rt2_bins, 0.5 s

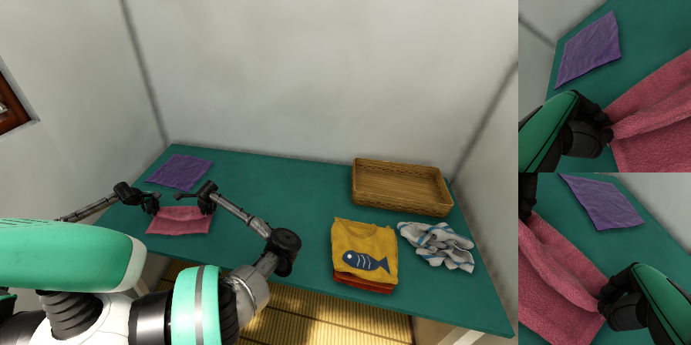R 601 -145 844, -8 12 -99, 99 7 -7, 0, tips 16 49 120, 21 60 126, 3 56 125, -12 50 122, -28 52 110. L 643 64 844, -6 1 -100, -99 16 6, 0, tips 18 -47 122, 21 -61 127, 3 -52 124, -13 -49 122, -27 -50 110. Base. Camera -174 -298 1651, 78 -9 -62, -14 -99 -4

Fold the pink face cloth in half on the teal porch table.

0 109 132 117 128 122 125 255 128 128 128 128 128 128 128 128 128 128 128 128 128 128 128 112 132 117 128 124 124 255 128 128 128 128 128 128 128 128 128 128 128 128 128 128 128 128 128 128
